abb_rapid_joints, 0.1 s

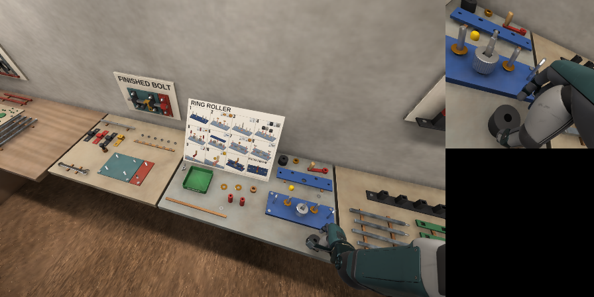R joints -42 27 141 -26 19, 359 299 56, -9 19 -98, 90 44 0, 34, tips 15 13 124, 15 81 125, 6 44 74. Torso joints 625. Base. Head 66 49. Camera -29 244 774, 27 60 -75, 91 -41 0
MoveAbsJ [-41.6,26.6,141.1,-26.4,19.5], vmax, fine, tool0;
g_MoveTo 33.9;
Set_thumb [15.3,13.4,124.2];
Set_index [15.0,80.7,125.3];
Set_middle [6.4,43.8,74.1];
Set_torso [624.7];
Set_base [0.0,0.0,0.0];
Set_head [65.9,49.0];

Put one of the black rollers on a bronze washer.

MoveAbsJ [-41.8,30.6,140.5,-29.8,19.7], vmax, fine, tool0;
g_MoveTo 33.8;
Set_thumb [15.4,12.8,124.2];
Set_index [14.9,80.9,125.3];
Set_middle [6.5,44.0,73.6];
Set_base [0.3,0.0,0.0];
Set_head [65.7,49.0];
